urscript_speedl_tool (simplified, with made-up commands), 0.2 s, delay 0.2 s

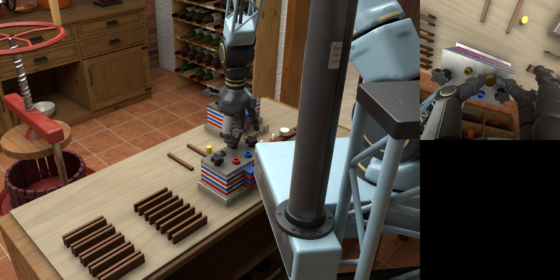R 69 653 1109, 0 100 0, 48 0 88, 17, tips 0 -21 175, 30 99 175, 0 19 177, -30 103 173. Base. Camera 810, 0 51 86, 100 1 0

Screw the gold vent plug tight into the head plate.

speedl(in_tool([0.000, 0.000, 0.000, 0.00, 0.00, 0.84]), a=5)
rq_move(252)
set_thumb([0.000, 0.000, 0.000])
set_index([0.000, 0.000, 0.000])
set_middle([0.000, 0.000, 0.000])
set_ring([0.000, -0.006, 0.003])
set_base([0.000, 0.000, 0.00])
